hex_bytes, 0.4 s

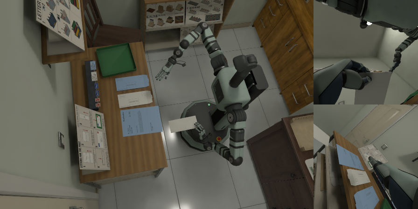R 171 1629 887, -23 94 -27, -61 -35 -71, 25, tips 47 87 63, 22 120 81, 3 129 86, -14 119 85. L 415 1736 542, -66 2 75, 1 100 -2, 0, tips 13 -40 102, 20 -51 105, 6 -50 105, -8 -36 47. Base. Camera 2589, 6 93 37, 100 -7 0

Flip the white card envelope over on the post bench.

7F87F57FD800800800B2B8008008008008008008008008008008008008097FC809800800800FFF800800800800800800800800800800800800800800800
